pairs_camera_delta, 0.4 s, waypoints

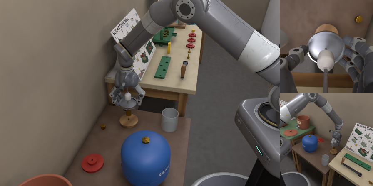R -60 38 1156, 1 81 59, -97 -14 21, 85, tips 0 -56 176, 30 45 178, 0 52 178, -30 44 178. Base. Camera 865, -1 -81 -59

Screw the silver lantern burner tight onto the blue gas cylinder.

position x=+8 y=-14 z=-104 rotation rx=-0.1 ry=-19.2 rz=-14.1 grip=-15 thumb thumb_x=+0 thumb_y=+16 thumb_z=-1 index index_x=+0 index_y=-6 index_z=+0 middle middle_x=+0 middle_y=-15 middle_z=-1 ring ring_x=+0 ring_y=-5 ring_z=+0 | base forward=+0 left=+0 turn_left=+0.0
